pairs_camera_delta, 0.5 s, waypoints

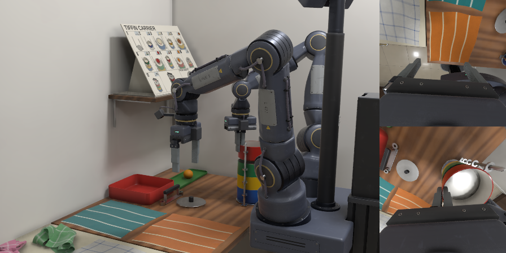R 186 82 1822, 0 98 18, 97 -4 25, 3. L -12 111 1463, -1 98 19, 47 -16 87, 110. Base. Camera 625, 1 -98 -18

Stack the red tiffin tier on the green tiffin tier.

R: position x=+0 y=+8 z=+1 rotation rx=+0.2 ry=+0.0 rz=-0.2 grip=-3 | L: position x=+0 y=+0 z=+0 rotation rx=-0.2 ry=+0.0 rz=+0.0 | base forward=+0 left=+0 turn_left=+0.0
